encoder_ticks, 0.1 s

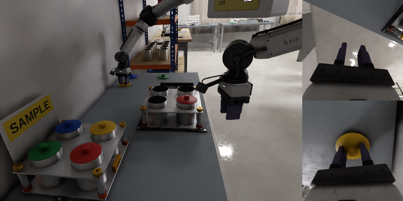R joints 30 69 -77 66 89 -42 -35, 341 -627 24, 0 0 -100, 49 -87 0, 39. L joints 69 50 -100 105 69 -69 26, 460 252 178, 0 0 -100, -56 -83 0, 32. Torso joints 538. Base. Camera 951 528 471, -53 -74 -42, -79 60 -5
2391,2833,1172,2795,3066,1569,1652,39,2834,2613,913,3246,2832,1258,2349,32,538,0,0,2048

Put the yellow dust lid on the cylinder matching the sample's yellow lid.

2391,2834,1172,2795,3066,1568,1652,13,2834,2613,913,3246,2833,1258,2349,32,538,0,0,2048
